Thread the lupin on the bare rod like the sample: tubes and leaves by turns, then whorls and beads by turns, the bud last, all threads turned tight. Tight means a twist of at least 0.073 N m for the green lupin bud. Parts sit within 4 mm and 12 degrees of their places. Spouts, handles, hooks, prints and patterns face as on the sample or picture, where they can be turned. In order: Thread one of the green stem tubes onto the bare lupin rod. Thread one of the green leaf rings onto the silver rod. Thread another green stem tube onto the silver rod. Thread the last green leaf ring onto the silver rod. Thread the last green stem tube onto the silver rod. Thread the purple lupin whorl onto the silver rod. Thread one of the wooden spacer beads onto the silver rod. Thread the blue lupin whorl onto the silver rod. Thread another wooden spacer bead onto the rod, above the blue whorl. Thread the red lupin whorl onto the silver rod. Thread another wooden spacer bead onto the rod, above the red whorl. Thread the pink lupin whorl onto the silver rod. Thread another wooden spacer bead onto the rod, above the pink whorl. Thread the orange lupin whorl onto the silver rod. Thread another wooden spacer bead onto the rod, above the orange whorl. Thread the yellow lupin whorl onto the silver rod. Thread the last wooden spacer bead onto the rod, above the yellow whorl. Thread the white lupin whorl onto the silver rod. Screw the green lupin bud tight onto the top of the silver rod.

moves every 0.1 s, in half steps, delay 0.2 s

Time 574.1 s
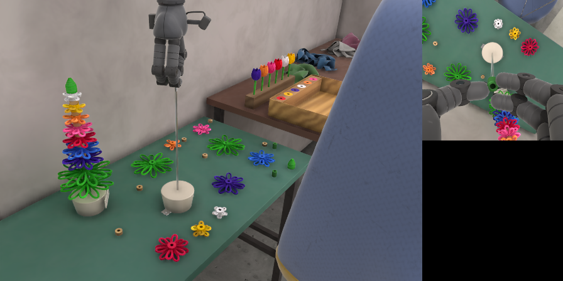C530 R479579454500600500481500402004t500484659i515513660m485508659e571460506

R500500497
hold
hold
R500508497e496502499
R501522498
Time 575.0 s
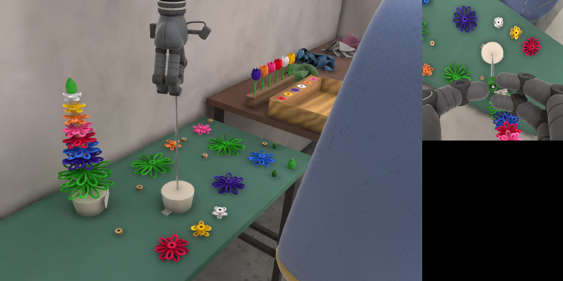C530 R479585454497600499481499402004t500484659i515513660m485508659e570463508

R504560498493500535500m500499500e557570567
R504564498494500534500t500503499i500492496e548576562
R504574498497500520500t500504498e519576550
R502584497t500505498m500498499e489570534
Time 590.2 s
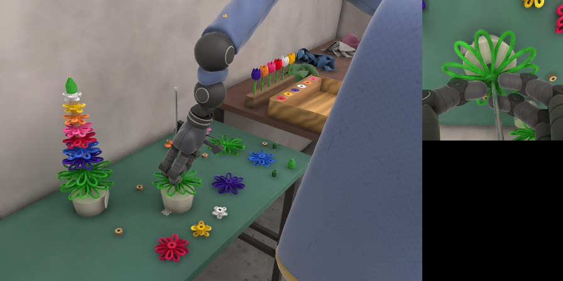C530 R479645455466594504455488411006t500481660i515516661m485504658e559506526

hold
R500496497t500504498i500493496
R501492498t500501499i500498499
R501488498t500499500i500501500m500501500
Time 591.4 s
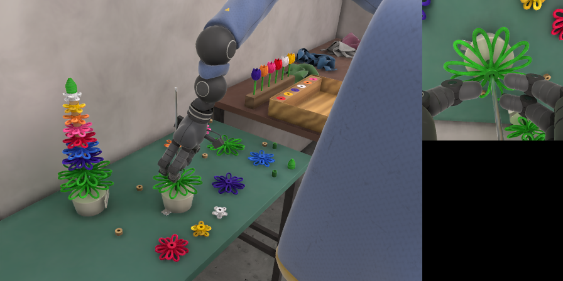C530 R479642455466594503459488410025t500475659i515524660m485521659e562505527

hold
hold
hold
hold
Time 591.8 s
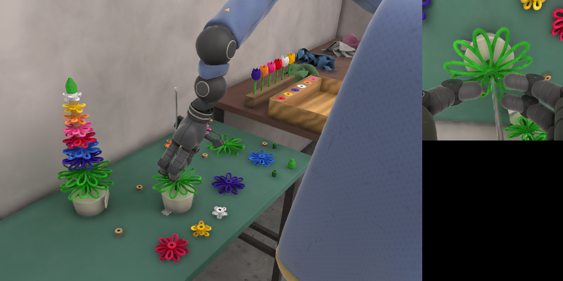C530 R479642455466594503459488410025t500475658i515523660m485523660e562505527

hold
hold
hold
hold
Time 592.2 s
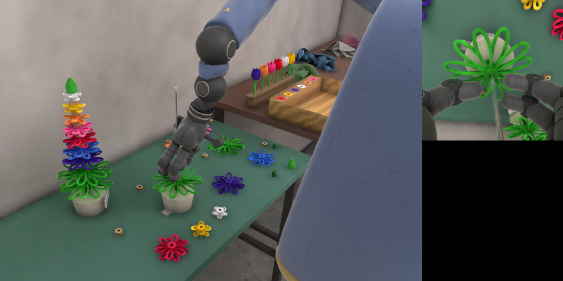C530 R479642455466594503459488410025t500475658i515523660m485523660e562505527

hold
hold
hold
hold
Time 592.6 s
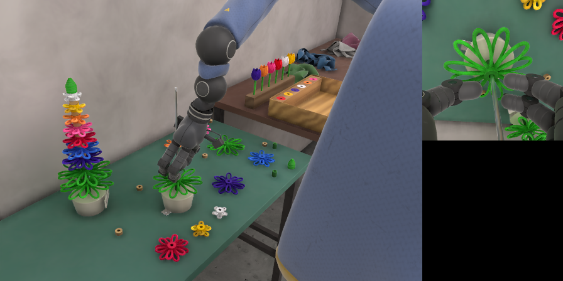C530 R479642455466594503459488410025t500475658i515523660m485523660e562505527

hold
R509494495t500502500i500499500m500499500e508496503
R521490489e510492503
R542484482t500501500e519486505
R562482482e530484508
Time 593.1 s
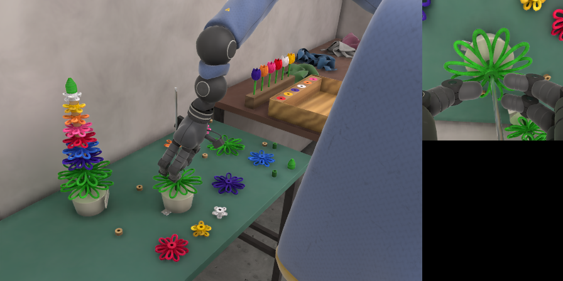C530 R480642455466594503459488410025t500475658i515523660m485523660e562504527

R580488498501500496500e548486517
R591498517500502490500e563494526
R591508532498504486500e574500529
R588512543497506485500e578502527
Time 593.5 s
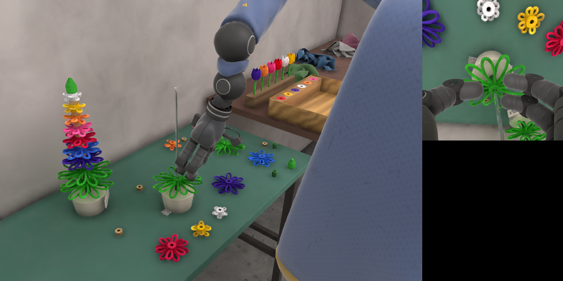C530 R493639453467594503458489410023t500476658i515522660m485522660e568500528

R586516549498508483500e578504527
R581518552498508483500e577506524
R578522555498506483500
R577522557498506483500e590538531
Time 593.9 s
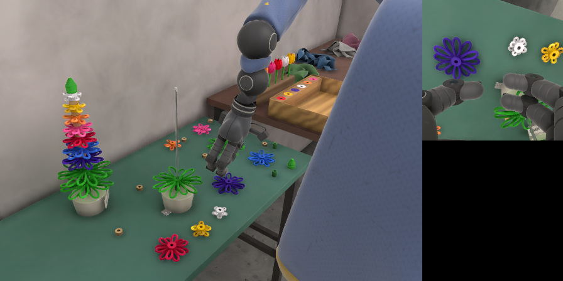C530 R513642462477597503454491412023t500476658i515522660m485522660e584500534

R576524559498508483500e597556534
R575528560498508483500e595570530
R574530557499506484500e594568525
R573528556499504484500
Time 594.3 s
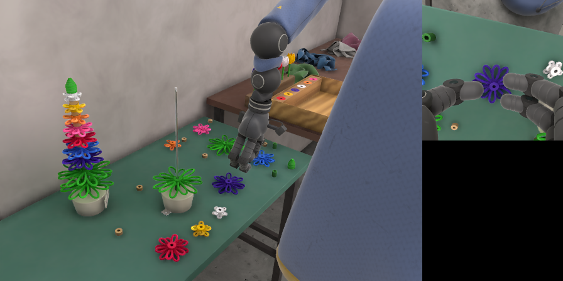C530 R530648475488599501448495415023t500476658i515522660m485522660e604507541

R568526550500502487500e578540510
R557520541e587554509
R541514529e572548505
R525508517501500498500
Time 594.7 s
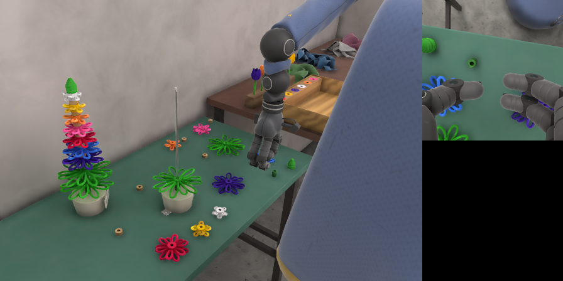C530 R546654488499600500445499416023t500476658i515522660m485522660e623518545

R508502506
R500500500
hold
hold
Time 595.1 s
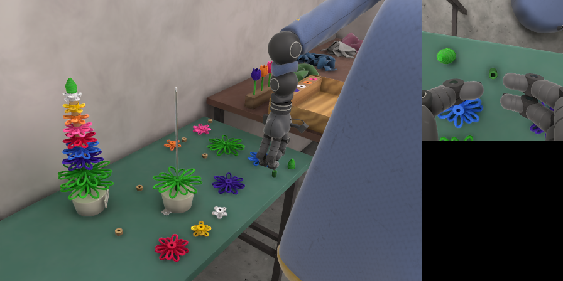C530 R553657493500600500445500416023t500476658i515522660m485522660e633524546

R501514498
R501532498
R500542497
R498542499
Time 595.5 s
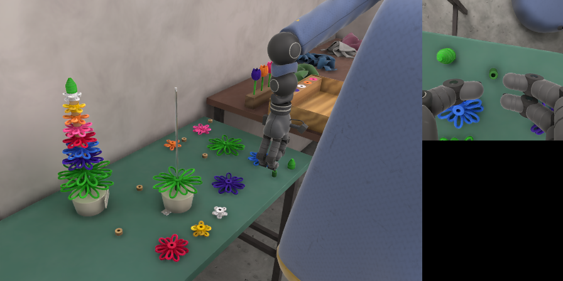C530 R553658493500600500445500416023t500476658i515522660m485522660e633525546

R500534500
R501522498e497514500
R501510496e500506500
hold
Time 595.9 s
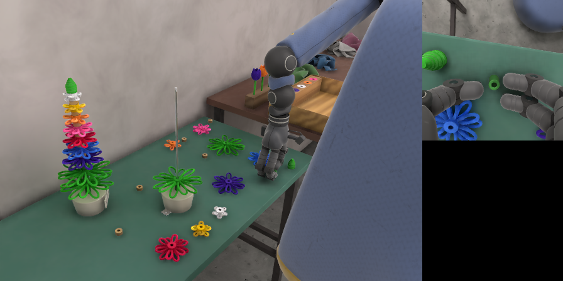C530 R552668494500600500445500416023t500476658i515522660m485522660e631532547

hold
hold
R498490499t500504500i500495500m500496500
R498484499
R498488496t500504500i500495500m500496500
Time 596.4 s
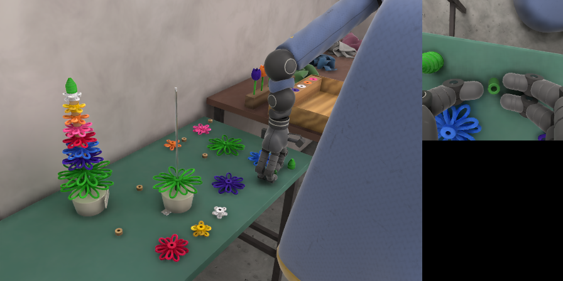C530 R553669494500600500445500416023t500476658i515522660m485522659e630533547

Rt500503500i500495500m500496500
Rt500503500i500495500m500496500
Rt500503500i500495500m500496500
Rt500504500i500495500m500496500
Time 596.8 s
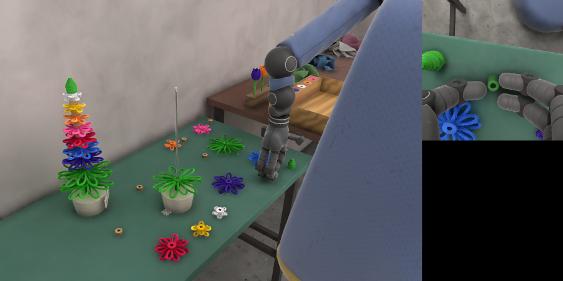C530 R552667493500600500445500416013t500481659i515517660m485517660e630532547

Rt500499500i500501500m500496501
Ri500501500m500496501
Rm500495500
Rt500501500i500499500m500500499
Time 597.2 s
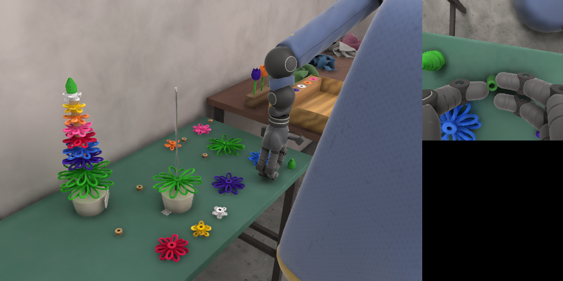C530 R552667493500600500445500416007t500483659i515513661m485512660e630532547

Rt500504499i500497499m500499499
Rt500506497i500495498m500498498
Rt500506497m500497498
Ri500495498
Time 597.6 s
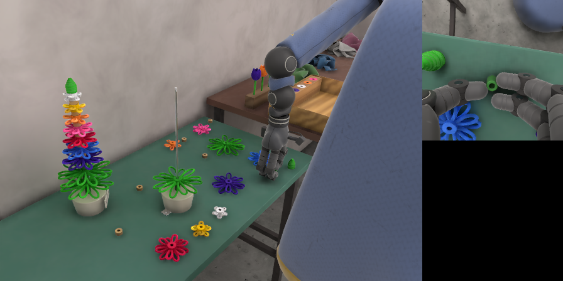C530 R552667493500600500445500416006t500483659i515514660m485510660e630532547

Rm500498500
Rt500505498i500494497
Ri500493497m500499500
R501494498
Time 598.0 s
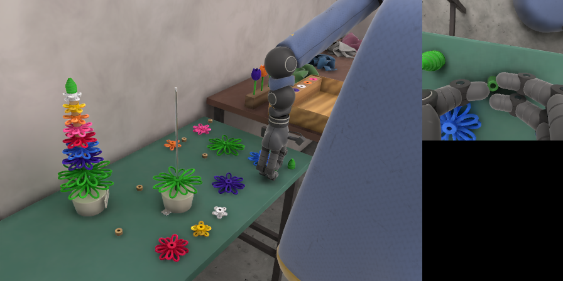C530 R552667493500600500445500416003t500484658i515514661m485507658e630532547

R501486498
R500474497
R497450498
R495428496e516452492
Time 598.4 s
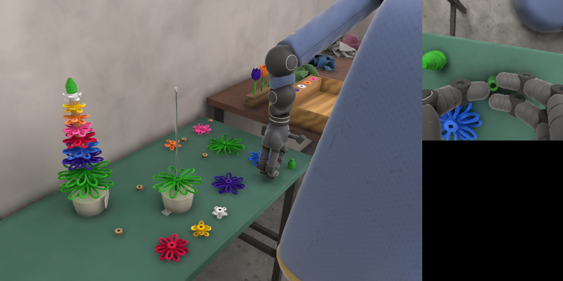C530 R553666493500600500445500416003t500485659i515514661m485506658e631531547

R490412493e513440490
R486400489e508436486
R480398487e499436484
R472400484e492436484
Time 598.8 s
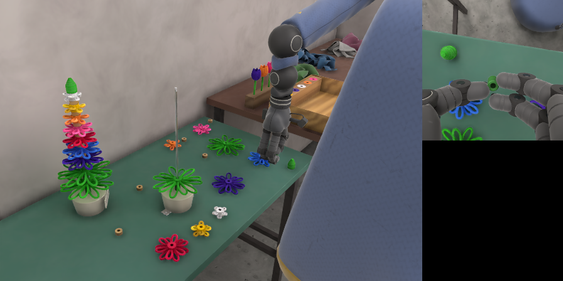C530 R551650493499600500445500416003t500485659i515514661m485506658e633521545

R466402479e485436483
R460404474e476434482
R453410469
R449414468
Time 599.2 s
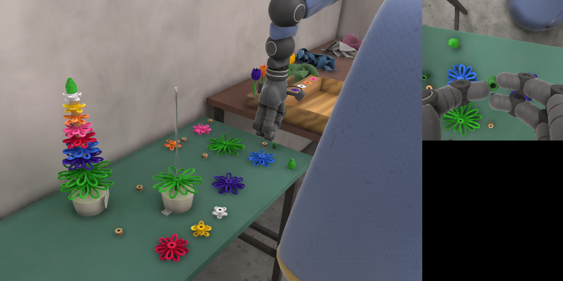C530 R545628489499600501445500416003t500485659i515514661m485506658e631506541

R446418466
R440420464e453444476
R435424460e445444473
R435428457e445450473
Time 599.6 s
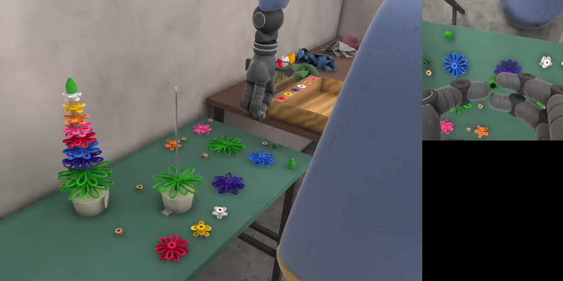C530 R534610482500600501446500416003t500485659i515514661m485506658e622492537

R433432459e445456473
R432434458e444460472
R429434458e446440456
R429436458e450426444
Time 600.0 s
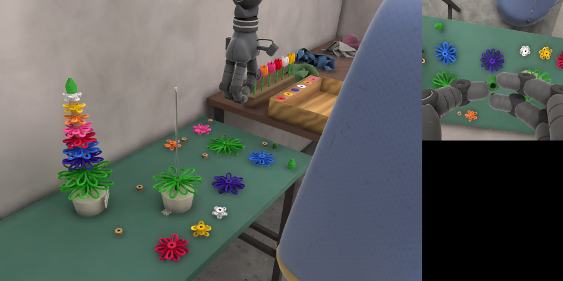C530 R520594473500600500445500416003t500485659i515514661m485506658e608479530

R425438460e448440450
R421444462t500505498i500492496m500499500e441464462
R415454463e433478466
R413464466e428486465
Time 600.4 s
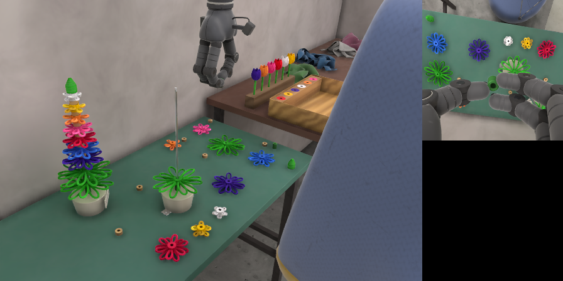C530 R504581464500600500446501416003t500485659i515514661m485506658e595465518

R416474468e432492468
R428482472e441496472
R451490482e461500482
R470494490
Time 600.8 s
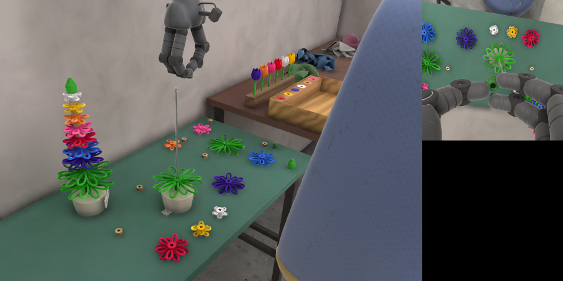C530 R485574457501600500446500416002t500485659i515514661m485505658e579460509

R486498495
hold
R500498497
hold
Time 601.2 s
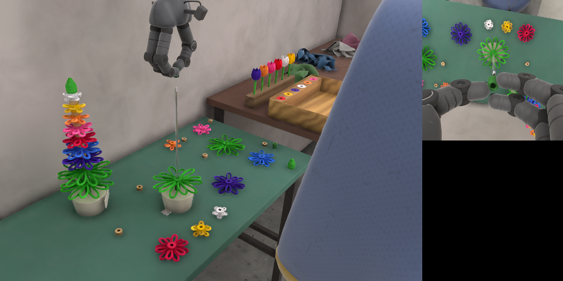C530 R479573455500600500446500416002t500485659i515514661m485505658e573460506

R501500496
R499508494
R499516494
R499520494
R499518494
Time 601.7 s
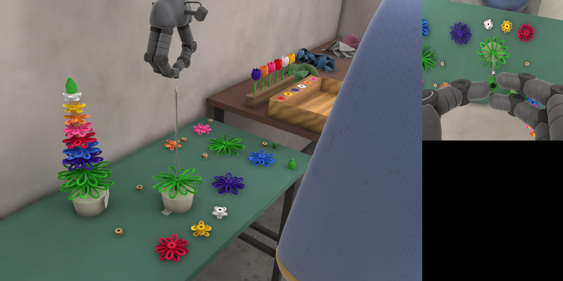C530 R479574455500600500446500416002t500485659i515514661m485505658e572460506

R500514497
R500512497
R500510497
R500508497
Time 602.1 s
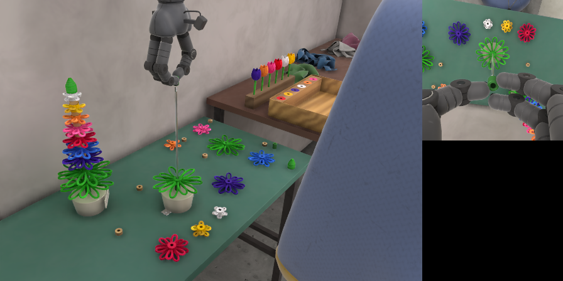C530 R479578455500600500446500416002t500485659i515514661m485505658e571463507

R500504497
hold
hold
R500508497
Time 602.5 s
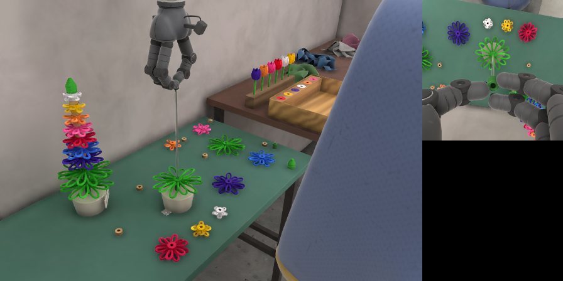C530 R479580455500600500446500416002t500485659i515514661m485505658e570464508

R501520498502502501500
R501536498503502510500e504520518
R501548498505500519500e516526528
R504554498506498528500
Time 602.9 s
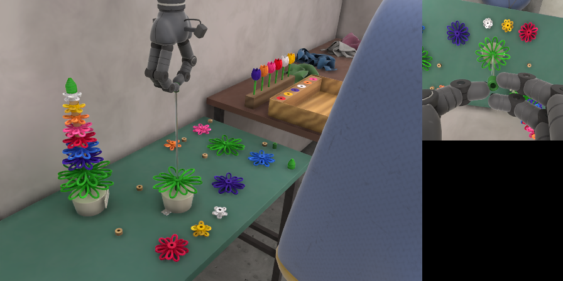C530 R479583455500600500445500416002t500485659i515514661m485505658e569465509

R504558498507500533500
R504558498507500533500
R505562496507500530500e515550539
R504574495504500521500e496554532
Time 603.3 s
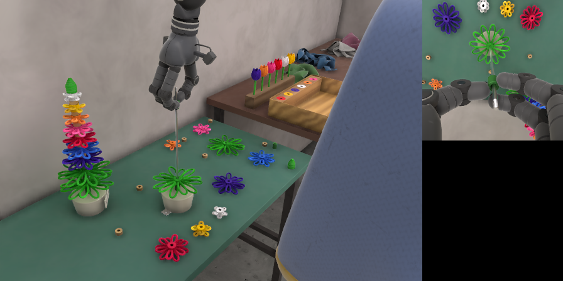C530 R479594455481598505446493416002t500485659i515514661m485505658e573472516

R502586497e478562526
R502592497e467570523
R502592497e467570520
R502592497
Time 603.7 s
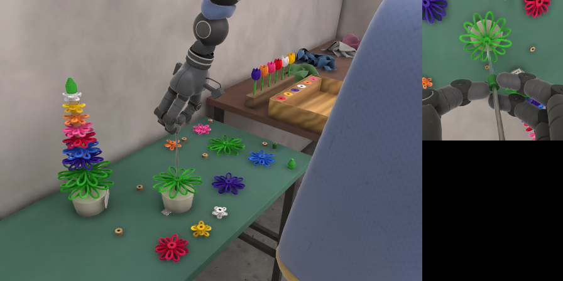C530 R479610455467594507447488416002t500485659i515514661m485505658e571483522

R502592497
R504584498e475570516
R504574498e479560511
R502554497
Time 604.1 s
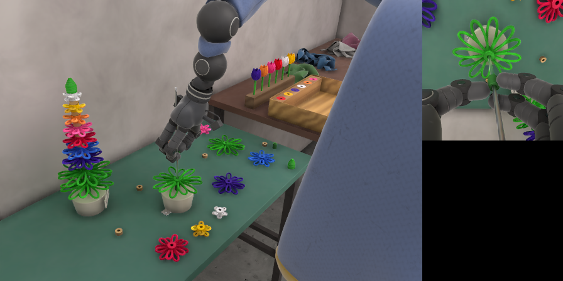C530 R479631455467594507447487416002t500485659i515514661m485505658e563498525

R502534497
R502514497
hold
hold
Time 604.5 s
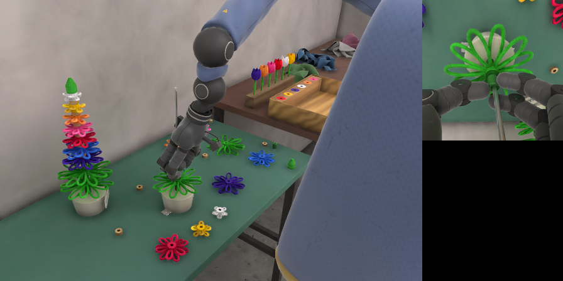C530 R479643456467594507447487416002t500485659i515514661m485505658e559508527

R502496497t500503498i500493496
R502494497t500501499i500498499
R502490497t500499500i500501500m500501500
R502486497t500498500i500502500m500502500
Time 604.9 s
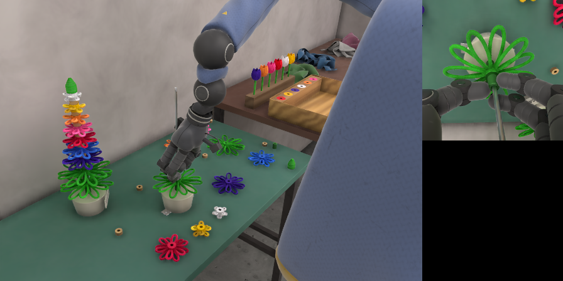C530 R479643456466594507447487416002t500485659i515514661m485505658e559508527

R501484498t500496500i500503500m500504500
R500486497t500495500i500504500m500505500
Rt500491499i500509499m500515501
R498496499t500494499i500506499
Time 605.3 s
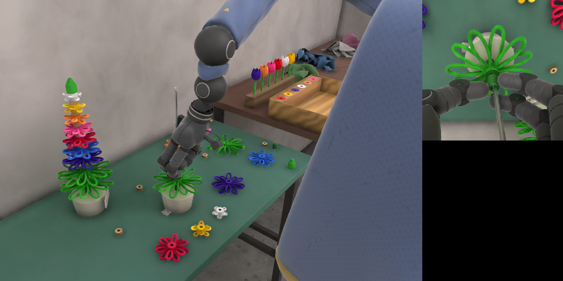C530 R479641455467594507447487416006t500483659i515516661m485507658e560507527

Rm500511502
Rt500499500
R501498496t500501500i500499500m500501501
R510494490
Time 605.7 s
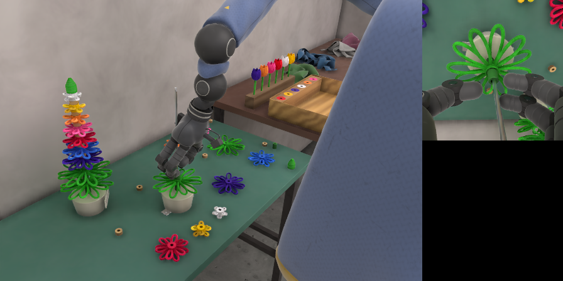C530 R479640456467594507447488416024t500475658i515523660m485521659e560506527

R522488484
R543482477e513480500
R564480476
R580486504501500496500
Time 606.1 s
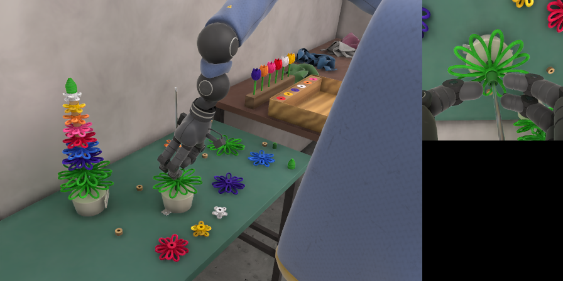C530 R482639454466594507447487416023t500476658i515522660m485522660e561505527

R586496539499500492500e589500538
R573508569496504489500e607506542
R557516587495508486500
R540520596498514486500
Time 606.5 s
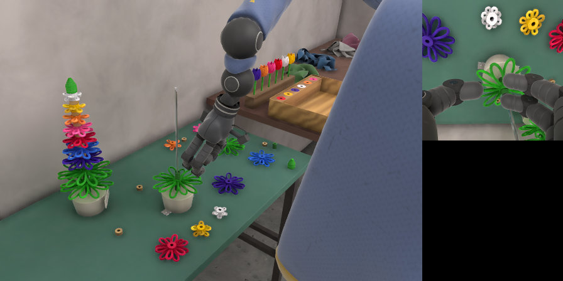C530 R498637456469595507447489416023t500476658i515522660m485522660e571502530

R532522600498520486500
R524524600497522488500e567520521
R520524601497520488500e558516517
R516524603497520488500e552516515
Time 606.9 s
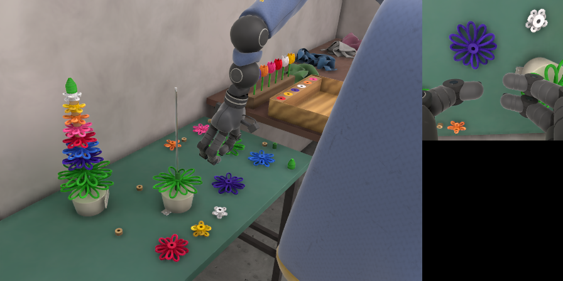C530 R508642477478597507438492422023t500476658i515522660m485522660e591505538

R516526603496522489500e544520511
R513524604496522489500
R512524605496520489500e536542515
R512526605496514489500e537558518
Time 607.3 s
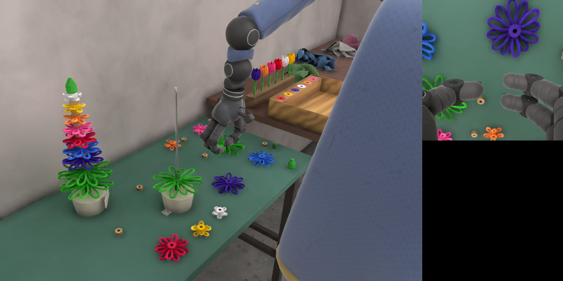C530 R512648500488599505426495433023t500476658i515522660m485522660e603509541

R513526601496508489500e523546513
R512524593497504490500e508526506
R508518582498500493500e500514503
R506512558e500514503
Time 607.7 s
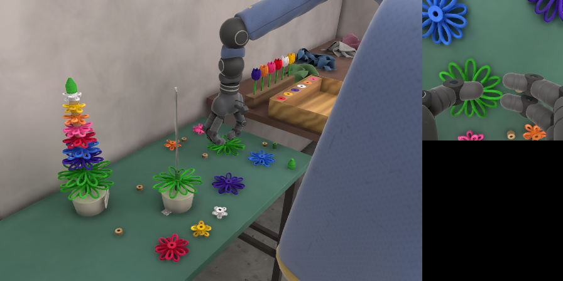C530 R515654524497600501419498442023t500476658i515522660m485522660e610517544

R503506532501500498500
R503502512
R500498503
hold
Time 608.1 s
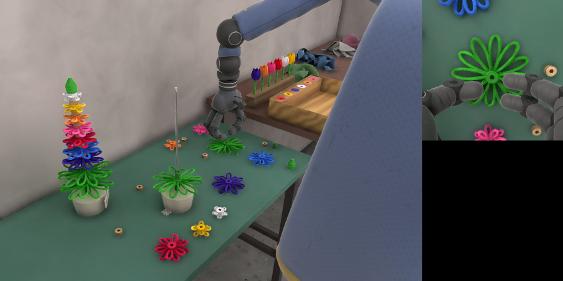C530 R516657537500600499418500442023t500476658i515522660m485522660e611520545

hold
R498508496
R497518498
R497526498
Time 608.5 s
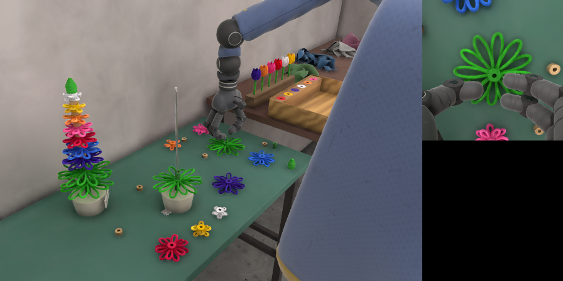C530 R516658538500600500418500442023t500476658i515522660m485522660e611520545

R500526497
R501520496
R500512497
hold
